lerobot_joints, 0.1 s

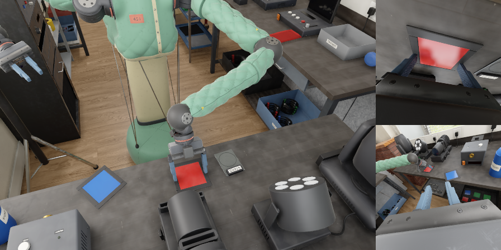R joints 43 121 -52 138 -6 12 -71, 533 -465 287, 76 53 -38, 54 -83 -10, 34. L joints 80 24 -88 91 52 -76 -109, 911 -26 19, 50 -1 -86, 1 100 0, 100. Torso joints 675. Camera 1395 -176 788, -67 20 -72, 30 95 -2
{"right_j1.pos": 43.5, "right_j2.pos": 120.6, "right_j3.pos": -52.0, "right_j4.pos": 137.8, "right_j5.pos": -5.6, "right_j6.pos": 11.9, "right_j7.pos": -71.1, "right_grip.pos": 31, "left_j1.pos": 79.5, "left_j2.pos": 23.6, "left_j3.pos": -88.4, "left_j4.pos": 90.7, "left_j5.pos": 51.7, "left_j6.pos": -76.0, "left_j7.pos": -109.3, "left_grip.pos": 91, "t1.pos": 675.1}

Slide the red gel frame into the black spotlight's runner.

{"right_j1.pos": 43.3, "right_j2.pos": 120.6, "right_j3.pos": -51.8, "right_j4.pos": 137.8, "right_j5.pos": -5.5, "right_j6.pos": 11.9, "right_j7.pos": -71.0, "right_grip.pos": 31, "left_j1.pos": 79.9, "left_j2.pos": 23.5, "left_j3.pos": -89.4, "left_j4.pos": 91.9, "left_j5.pos": 51.3, "left_j6.pos": -77.7, "left_j7.pos": -105.1, "left_grip.pos": 91, "t1.pos": 673.8}
